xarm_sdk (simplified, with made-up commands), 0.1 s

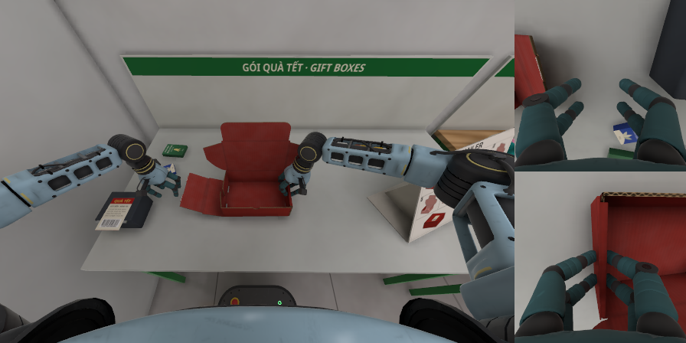R 473 -116 64, -1 17 -99, -1 99 17, 4, tips 19 -10 129, 19 10 130, -19 10 130, -19 -10 130. L 469 334 66, 1 -10 -99, -1 99 -10, 48, tips 19 32 131, 19 -32 131, -19 -32 131, -19 32 131. Base. Head 0 52. Camera 128 1 617, 61 0 -79, 0 -100 0
right.set_servo_cartesian([472.9, -116.3, 64.1, 170.3, -0.4, -179.5])
right.set_gripper_position(28)
right.move_thumb(18.7, -10.2, 129.3)
right.move_index(18.6, 9.7, 130.0)
right.move_middle(-18.6, 9.9, 129.7)
right.move_ring(-18.6, -10.2, 129.6)
left.set_servo_cartesian([468.6, 333.8, 65.5, -174.2, 0.4, -179.3])
left.set_gripper_position(368)
left.move_thumb(18.6, 32.2, 131.0)
left.move_index(18.6, -32.4, 131.0)
left.move_middle(-18.6, -31.8, 131.3)
left.move_ring(-18.6, 32.5, 131.5)
base.move(0.0, 0.0, 0.0)
head.move(0.0, 52.0)

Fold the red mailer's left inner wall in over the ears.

right.set_servo_cartesian([472.8, -116.3, 62.9, 170.2, -0.5, -179.5])
right.set_gripper_position(0)
right.move_thumb(18.7, 3.6, 123.0)
right.move_index(18.6, -14.1, 116.1)
right.move_middle(-18.6, -12.1, 117.7)
right.move_ring(-18.6, 12.6, 116.7)
left.set_servo_cartesian([470.6, 327.4, 63.9, -168.7, 0.2, -179.3])
left.set_gripper_position(371)
left.move_thumb(18.1, 33.1, 130.4)
left.move_index(18.6, -32.7, 130.7)
left.move_middle(-18.6, -32.2, 131.3)
left.move_ring(-18.6, 32.3, 131.5)
head.move(-0.1, 51.9)
